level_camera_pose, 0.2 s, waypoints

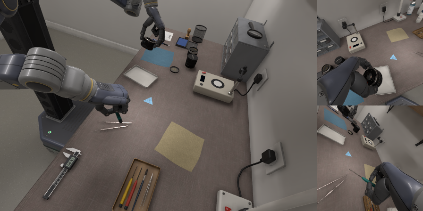R -59 429 325, 18 98 -5, 84 -13 52, 0, tips 19 36 107, 19 54 108, 7 46 63, -10 43 56, -22 42 51. L 19 409 742, -33 91 -26, -92 -24 30, 55, tips 15 -14 125, 24 -84 125, 6 -85 125, -10 -43 55, -22 -42 51. Camera 596, 12 75 65, 99 -16 0
R485607331518598495584487552000t500500500i500500500m500500500r500500500l500500500 L505602435467591474408476530055t500500500i500500500m500500500r500500500l500500500

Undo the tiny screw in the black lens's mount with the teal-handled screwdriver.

R487605340522597494588483545001t501509496i502491494 L505602435467591474408476530040t504459487i498522496m500522495
